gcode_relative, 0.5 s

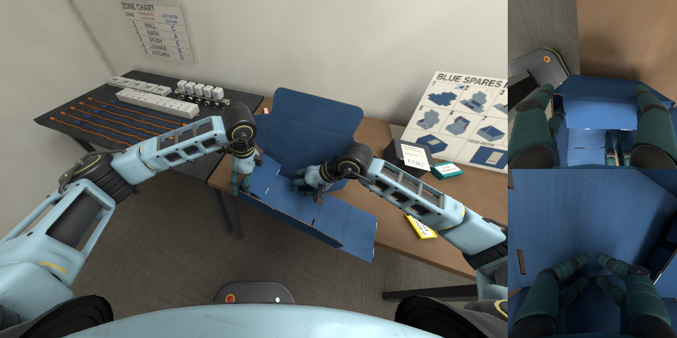R 442 -161 845, 25 34 -91, 24 88 40, 10, tips 19 -13 131, 19 14 131, -19 14 132, -19 -13 131. L 439 18 903, 7 -6 -100, 92 -37 9, 112, tips 18 66 131, 19 -62 133, -19 -47 136, -19 75 127. Base. Head 0 52. Camera 122 -2 1346, 62 0 -78, 0 -100 0

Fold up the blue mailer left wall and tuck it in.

T1 G91 G1 X2.0 Y1.4 Z6.0 A0.5 B0.1 C-0.2 S29.8
T1 M100 (thumb) -0.4 -1.3 -0.1
T2 G91 G1 X12.8 Y-5.5 Z22.8 A-3.5 B-3.9 C3.1 S102.2
T2 M100 (index) 0.0 -3.2 -0.9
T2 M100 (middle) 0.0 -3.4 -3.9
T2 M100 (ring) 0.0 -10.2 0.7
M100 (base) 0.2 -0.1 -0.1
